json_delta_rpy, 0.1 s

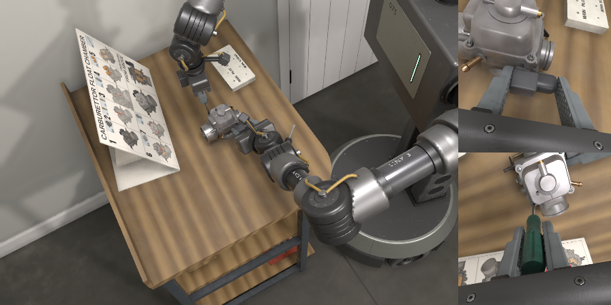R 616 -150 955, 0 0 -100, -9 100 0, 20. L 523 -86 834, 19 -79 -58, -97 -24 0, 50. Base. Camera 623 654 1989, -3 -50 -86, -96 26 -12

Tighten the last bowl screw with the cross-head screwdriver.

{"right": {"position": {"x": 0.0, "y": 0.0, "z": 2.1}, "grip": 0.09}, "left": {"grip": 0.37}}
